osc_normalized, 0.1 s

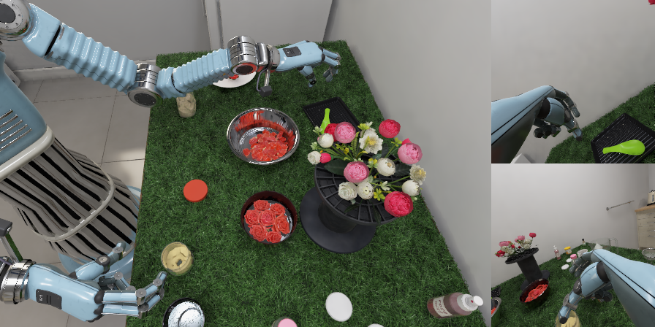R 559 34 175, -7 82 -56, 100 8 0, 89, tips 16 36 127, 26 141 127, 7 141 127, -9 63 71, -21 60 63. L 555 674 173, 17 31 -93, -53 -77 -36, 31, tips 16 -65 127, 26 -113 128, 7 -113 127, -9 -63 71, -20 -61 63. Camera 793 73 701, -35 41 -84, 77 63 -2

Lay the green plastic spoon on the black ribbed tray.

[-0.002, -0.003, 0.004, 0.000, 0.000, 0.000, -0.64, 0.000, 0.000, 0.000, 0.000, 0.000, 0.000, 0.000, 0.000, 0.000, 0.000, 0.000, 0.000, 0.000, 0.000, 0.000, 0.000, 0.001, 0.005, 0.000, 0.000, 0.000, 0.42, 0.000, 0.000, 0.000, 0.000, 0.000, 0.000, 0.000, 0.000, 0.000, 0.000, 0.000, 0.000, 0.000, 0.000, 0.000]
